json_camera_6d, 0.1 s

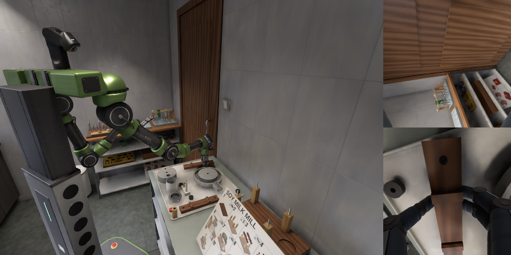R 99 277 1408, 1 93 36, 22 35 -91, 33, tips 0 -25 144, 12 25 146, -12 26 146. L -327 19 1425, 68 7 73, -25 95 15, 126, tips 0 103 127, 12 -102 129, -12 -102 129. Base. Camera 805, -1 -93 -36
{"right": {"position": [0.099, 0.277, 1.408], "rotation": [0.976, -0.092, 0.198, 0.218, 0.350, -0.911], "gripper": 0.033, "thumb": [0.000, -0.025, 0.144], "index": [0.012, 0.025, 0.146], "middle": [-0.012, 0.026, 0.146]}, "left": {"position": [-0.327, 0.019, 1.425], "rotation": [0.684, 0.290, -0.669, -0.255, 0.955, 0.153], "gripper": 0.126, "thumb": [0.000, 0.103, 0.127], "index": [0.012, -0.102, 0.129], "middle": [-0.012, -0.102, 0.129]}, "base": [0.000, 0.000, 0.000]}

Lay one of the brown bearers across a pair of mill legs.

{"right": {"position": [0.107, 0.241, 1.377], "rotation": [0.985, -0.074, 0.159, 0.175, 0.345, -0.922], "gripper": 0.018, "thumb": [0.000, 0.008, 0.127], "index": [0.012, -0.005, 0.134], "middle": [-0.012, -0.004, 0.135]}, "left": {"position": [-0.327, 0.019, 1.425], "rotation": [0.684, 0.290, -0.669, -0.254, 0.955, 0.154], "gripper": 0.126, "thumb": [0.000, 0.103, 0.127], "index": [0.012, -0.102, 0.129], "middle": [-0.012, -0.102, 0.129]}, "base": [0.000, 0.000, 0.000]}
